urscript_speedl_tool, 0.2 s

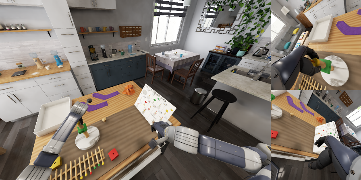R 122 514 243, 0 100 0, -26 0 97, 70, tips 15 5 125, 24 90 126, 6 89 125, -10 40 66, -22 39 60. L -412 592 378, 0 100 0, 96 0 -27, 25, tips 16 -27 125, 24 -67 125, 6 -67 126, -10 -40 66, -21 -39 59. Base. Head 0 37. Camera 1706, 0 61 79, 100 0 0

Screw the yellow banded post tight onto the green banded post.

speedl(in_tool([0.000, 0.000, 0.000, 0.00, 0.00, 0.00]), a=5) # right
rq_move(70) # right
set_thumb([0.000, 0.000, 0.000]) # right
set_index([0.000, 0.000, 0.000]) # right
set_middle([0.000, 0.000, 0.000]) # right
set_ring([0.000, 0.000, 0.000]) # right
set_little([0.000, 0.000, 0.000]) # right
speedl(in_tool([-0.001, 0.004, 0.001, 0.00, 0.00, 1.75]), a=5) # left
rq_move(231) # left
set_thumb([0.005, -0.055, -0.013]) # left
set_index([-0.004, 0.007, -0.004]) # left
set_middle([-0.005, 0.026, -0.008]) # left
set_ring([0.000, 0.002, -0.007]) # left
set_little([0.002, 0.001, -0.007]) # left
set_base([0.000, 0.000, 0.00])
set_head([0.00, 0.00])
